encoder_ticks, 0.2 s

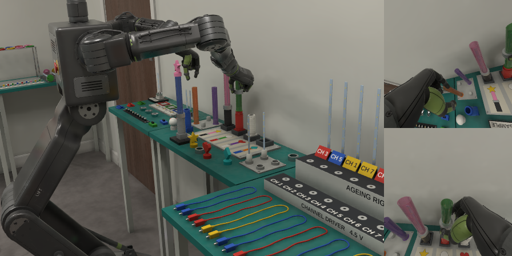R joints 99 19 -118 85 52 -33 115, 609 32 942, 7 55 -83, 99 -12 0, 18, tips 15 23 124, 15 68 125, 7 45 63, -10 42 56, -22 42 51. L joints 96 46 -95 119 57 -96 103, 478 199 986, 0 0 -100, -86 -51 0, 20, tips 15 -22 124, 15 -72 125, 7 -44 74, -10 -40 66, -21 -39 60. Torso joints 416. Base. Camera -184 -1518 1352, 34 89 -31, 93 -37 -6
3173,2261,709,3020,2642,1674,3356,18,15,23,124,15,68,125,7,45,63,-10,42,56,-22,42,51,3136,2569,968,3406,2695,954,3218,20,15,-22,124,15,-72,125,7,-44,74,-10,-40,66,-21,-39,60,416,0,0,2048

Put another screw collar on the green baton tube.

3104,2256,717,2993,2555,1683,3395,3,16,37,121,17,56,122,7,45,63,-11,42,57,-21,41,52,3135,2569,967,3407,2694,955,3218,20,15,-22,124,16,-71,125,7,-44,74,-10,-41,66,-21,-39,60,416,0,0,2048
